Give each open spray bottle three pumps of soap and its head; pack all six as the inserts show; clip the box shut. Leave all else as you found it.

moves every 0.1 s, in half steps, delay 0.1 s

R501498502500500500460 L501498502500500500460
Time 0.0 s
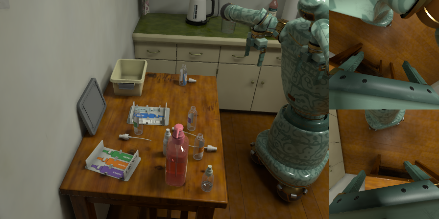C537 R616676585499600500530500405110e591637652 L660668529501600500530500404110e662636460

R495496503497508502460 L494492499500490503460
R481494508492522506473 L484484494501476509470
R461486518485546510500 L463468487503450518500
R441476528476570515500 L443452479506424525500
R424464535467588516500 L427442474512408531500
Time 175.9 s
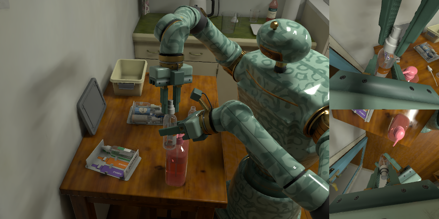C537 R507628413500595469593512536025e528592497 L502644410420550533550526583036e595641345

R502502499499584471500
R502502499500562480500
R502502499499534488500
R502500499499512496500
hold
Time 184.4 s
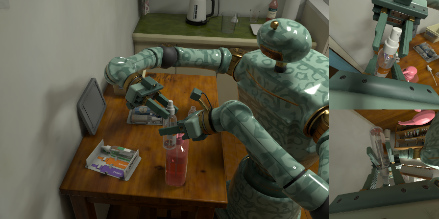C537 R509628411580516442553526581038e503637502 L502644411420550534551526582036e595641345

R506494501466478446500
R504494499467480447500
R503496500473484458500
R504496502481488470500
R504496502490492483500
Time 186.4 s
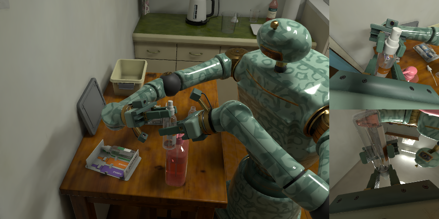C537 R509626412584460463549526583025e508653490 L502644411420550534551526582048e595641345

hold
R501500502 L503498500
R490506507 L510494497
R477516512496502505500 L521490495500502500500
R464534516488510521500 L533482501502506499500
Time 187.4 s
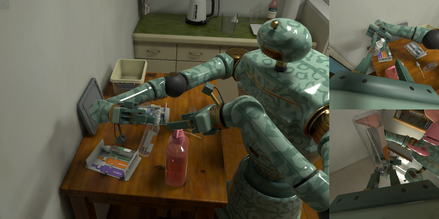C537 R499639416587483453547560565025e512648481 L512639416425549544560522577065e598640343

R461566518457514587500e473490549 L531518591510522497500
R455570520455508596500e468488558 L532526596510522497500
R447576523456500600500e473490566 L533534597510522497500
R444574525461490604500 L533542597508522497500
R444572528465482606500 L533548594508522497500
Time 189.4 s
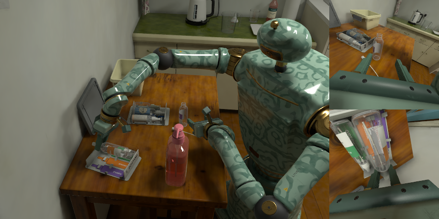C537 R442698447467593484467472410025e501639516 L538694486472534590596500529065e578683369

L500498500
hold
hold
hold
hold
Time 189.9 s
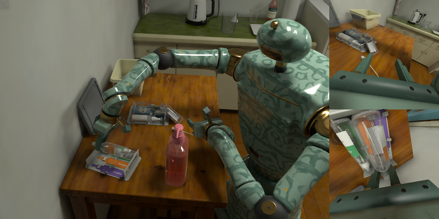C537 R442698447467593484467472410025e501639516 L538694486473534590596500529065e578683369

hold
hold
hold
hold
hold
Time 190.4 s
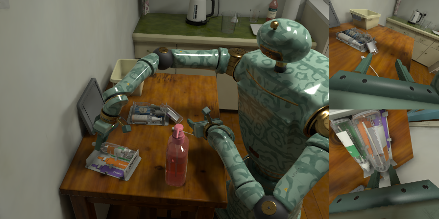C537 R442698447467593484467472410025e501639516 L538694486473534590596500529065e578683369

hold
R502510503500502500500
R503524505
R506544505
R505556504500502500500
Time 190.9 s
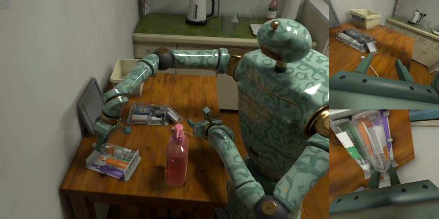C537 R443700447466593484466473410025e500641516 L538694486473534590596500529065e578683369

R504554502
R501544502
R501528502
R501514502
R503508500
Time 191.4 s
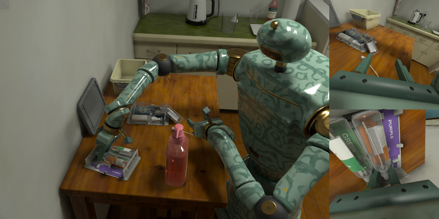C537 R443712448466593484466472410025e500647516 L538694486473534590596500529065e578683369

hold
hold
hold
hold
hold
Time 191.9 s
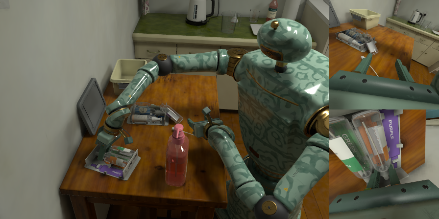C537 R443712448466593484466472410025e500647516 L538694486473534590596500529065e578683369

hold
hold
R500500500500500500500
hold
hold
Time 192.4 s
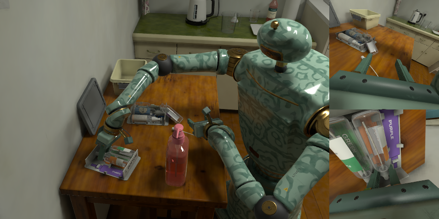C537 R443712448466593484466472410025e500647516 L538694486473534590596500529065e578683369

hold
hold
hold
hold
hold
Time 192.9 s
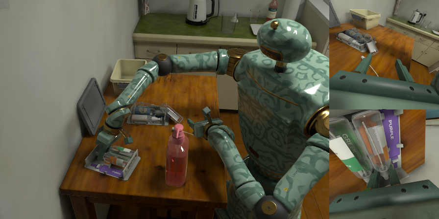C537 R443712448466593484466472410025e500647516 L538694486473534590596500529065e578683369

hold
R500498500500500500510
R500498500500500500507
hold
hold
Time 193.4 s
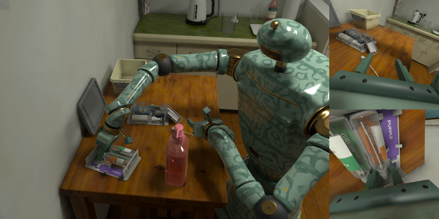C537 R443712448466593485466473410032e500647516 L538694486473534590596500529065e578683369

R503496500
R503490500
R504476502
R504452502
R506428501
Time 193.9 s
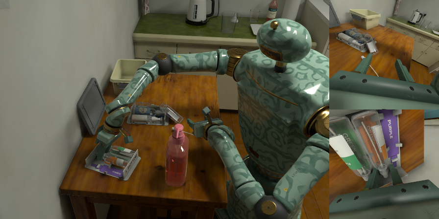C537 R443710448466593484466472410032e500646517 L538694486473534590596500529065e578683369

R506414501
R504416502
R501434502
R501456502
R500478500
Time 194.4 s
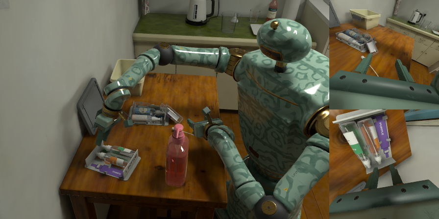C537 R444690448466593484466472410032e501634519 L538694486473534590596500529065e578683369

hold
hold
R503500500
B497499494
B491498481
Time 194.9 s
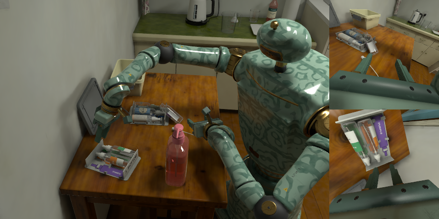C537 R444689448466593485466472410032e501634518 L538694486473534590596500529065e578683369

B484497464
B477496448
B472495437
B469494431
B469494431
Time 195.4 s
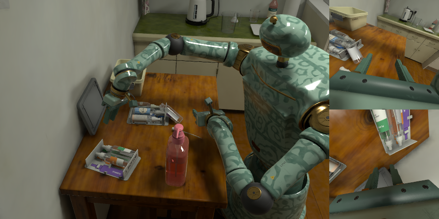C537 R450689487464593491451473417032e521634550 L549694508488534593599500512065e568683389

B471495435
B475496445
B481496458
B489497474
hold
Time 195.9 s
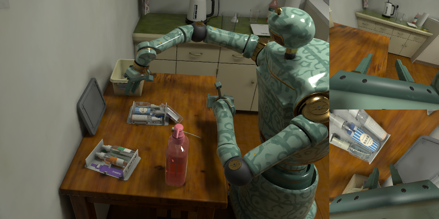C537 R465688528463593497437472428032e543634574 L566694531506534594600500493065e563683407

hold
hold
hold
hold
hold
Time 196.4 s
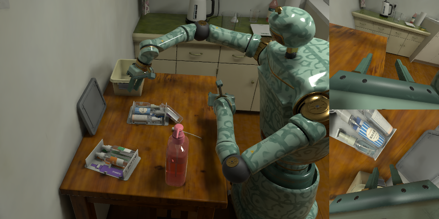C537 R466689532463593498435472429032e545634576 L567694532508534594600500492065e562683409

hold
L488492497489492495495
L469482491477482489500
L440472481463466482500
L419470472449450477500
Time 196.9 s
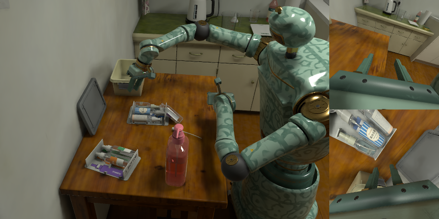C537 R466689532463593498435472429032e545634576 L564693531504541591600496498060e560680410

L401472465444438476500
L391480458443432479500
L389490452446428482500
L391500448449424487500
L398510447452422495500
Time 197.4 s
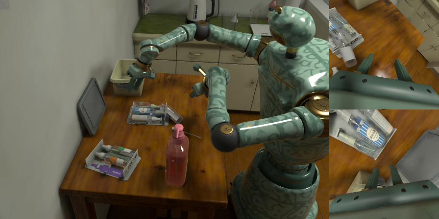C537 R466689532463593498435472429032e545634576 L538688522475579556584489553060e550655420

L409516449457426501500
L435516461466442504500
L460512472478460504500
L482506486488480504500
L494502495
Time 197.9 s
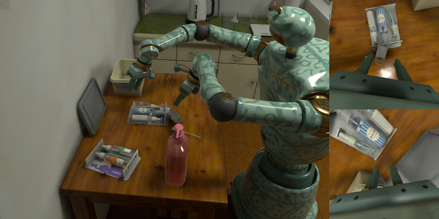C537 R466689532463593498435472429032e545634576 L518691510458590506540513591060e550639436

hold
L500500500500500500500
hold
hold
hold
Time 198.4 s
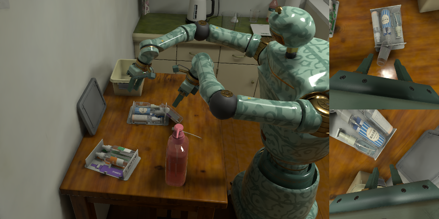C537 R466689532463593498435472429032e545634576 L517691510457590505539514591060e550638436

L501504502494500499500
L498510504489498498500
L496518508482494498500
L491528509476492497500
L490536507476492497500
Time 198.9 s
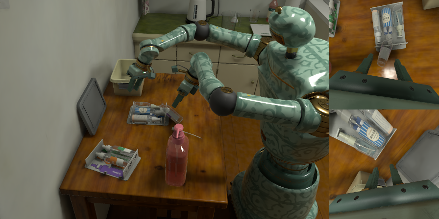C537 R466689532463593498435473429032e545634576 L516694511458591497538521590060e550638441

L485542503480494497500
L483548497489496498500
L481552494496498501500
L484546492
L488534494
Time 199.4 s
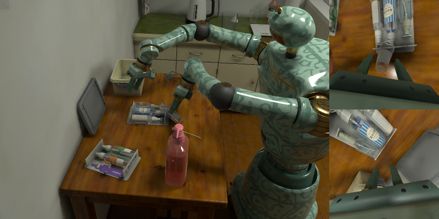C537 R466689532463593498435472429032e545634576 L512706511460590482534533588060e552642453

L492520496500500500500
L496510498
L499502498
hold
hold
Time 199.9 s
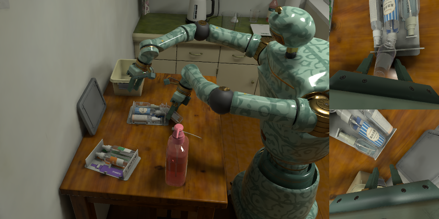C537 R466689532463593498435472429032e545634576 L510711510460590482534533588060e552646453

hold
hold
hold
hold
L502498499500500500473
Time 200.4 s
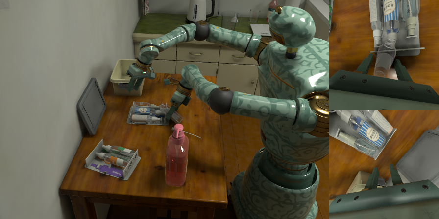C537 R466689532463593498435472429032e545634576 L510711510460590482534533588060e552646453

hold
hold
L501500502
hold
L501500502500500500495
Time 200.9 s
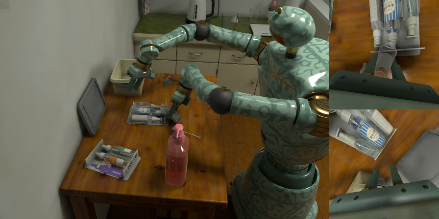C537 R466689532463593498435472429032e545634576 L510711510460590482534533588037e552646453

R500496500 L502494499
R502490499 L502484499
R502480499 L502468499
R503470500 L503448500
R501458502 L503428500
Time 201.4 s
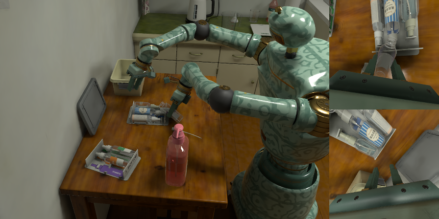C537 R466686532463593498435473429032e545632576 L510707510460590482534533588037e552642452

R502448499 L503410500
R502442499 L503396500
R502440499 L502386499
R500446500 L502384499
R500456500 L503386500
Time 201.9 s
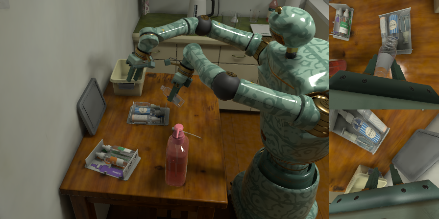C537 R466674532463593498435472429032e546626575 L510684510460590482534533588037e554629451

R502466499 L503404500
R503476500 L501430502
R500486500 L500460500
R500494500
L502496499
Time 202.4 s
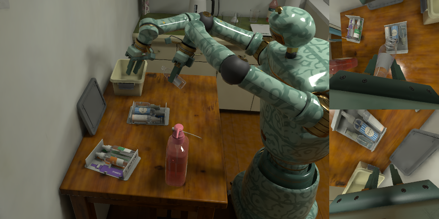C537 R466666532463593498435472429032e547623573 L510663510460590482534533588037e559616453

hold
hold
hold
hold
B501502501
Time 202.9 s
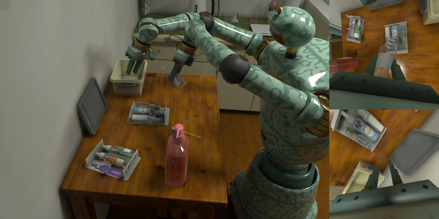C537 R466666532463593498435473429032e547622573 L510662510460590482534533588037e559616453

B503504502
B505508504
B507511505
B509515507
B511518508
